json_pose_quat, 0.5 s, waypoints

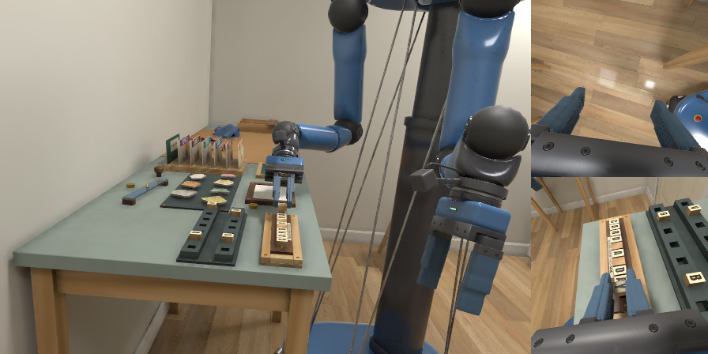R 404 6 67, 42 68 -60, 85 -53 0, 21. L 429 460 86, 31 9 -95, -45 -87 -23, 94. Base. Camera 896 736 348, -50 -83 -25, -86 50 7
{"right": {"position": [0.404, 0.006, 0.067], "rotation": [0.220, -0.781, -0.434, -0.391], "gripper": 0.021}, "left": {"position": [0.429, 0.460, 0.086], "rotation": [0.083, -0.955, 0.246, -0.143], "gripper": 0.094}, "base": [0.000, 0.000, 0.000]}

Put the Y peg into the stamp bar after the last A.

{"right": {"position": [0.405, 0.006, 0.049], "rotation": [0.218, -0.780, -0.435, -0.392], "gripper": 0.000}, "left": {"position": [0.430, 0.460, 0.085]}, "base": [0.000, 0.001, 0.000]}
